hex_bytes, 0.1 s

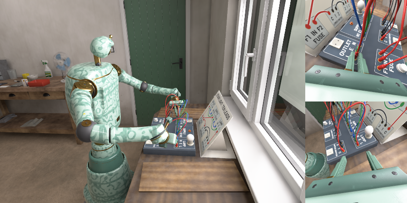R 49 556 825, 27 65 71, 93 0 -36, 61. L 153 639 1286, 3 56 -82, -100 0 -4, 11. Base. Camera 717, -2 37 93, 100 7 0

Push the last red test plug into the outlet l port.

80080080080080080072C7DB80681C800800800FFF800800800
